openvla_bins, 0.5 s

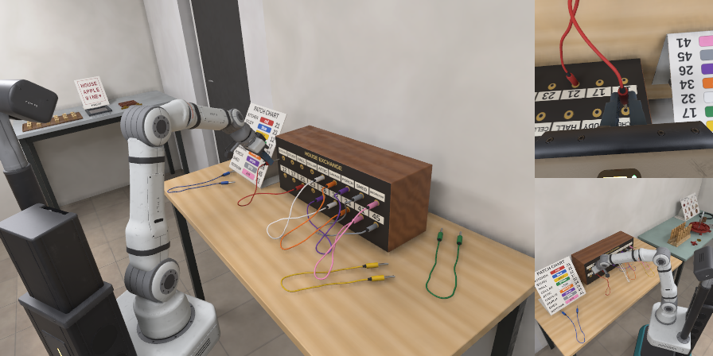R 5 -65 1347, 56 56 60, -54 -31 79, 13. Base. Camera 682, -11 -90 -43

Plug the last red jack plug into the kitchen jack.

134 126 132 130 130 128 0 128 128 128
